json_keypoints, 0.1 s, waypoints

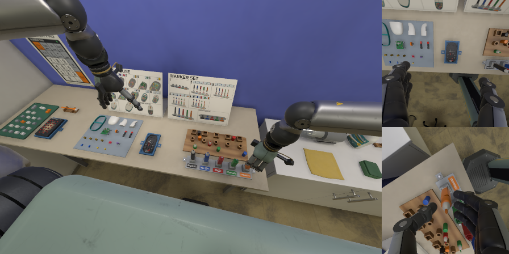R 404 -229 138, -1 0 -100, -92 38 0, 31, tips 0 -25 145, 23 24 146, 0 24 147, -23 23 146. L 447 378 329, 0 0 -100, 0 -100 0, 126, tips 0 76 145, 23 -74 147, 0 -74 147, -23 -74 147. Base. Camera 126 16 709, 57 12 -81, 21 -98 0
{"right": {"points": [404.3, -228.1, 257.5, 427.3, -238.5, 137.4, 380.0, -218.8, 137.6], "thumb": [0.0, -25.1, 144.9], "index": [23.0, 23.8, 146.2], "middle": [0.0, 23.8, 146.5], "ring": [-23.0, 23.4, 146.2]}, "left": {"points": [446.8, 377.5, 449.2, 447.1, 304.9, 328.9, 447.1, 451.0, 329.5], "thumb": [0.0, 75.7, 144.9], "index": [23.0, -74.0, 146.6], "middle": [0.0, -74.0, 146.6], "ring": [-23.0, -74.0, 146.6]}, "base": [0.0, 0.0, 0.000]}

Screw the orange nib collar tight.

{"right": {"points": [404.4, -229.1, 245.1, 428.1, -239.3, 125.1, 380.7, -219.3, 125.1], "thumb": [0.0, -25.3, 144.9], "index": [23.0, 23.9, 146.1], "middle": [0.0, 23.9, 146.5], "ring": [-23.0, 23.5, 146.1]}, "left": {"points": [447.1, 377.9, 449.1, 447.0, 304.9, 329.1, 446.9, 451.0, 329.1]}, "base": [-0.3, -0.3, 0.000]}
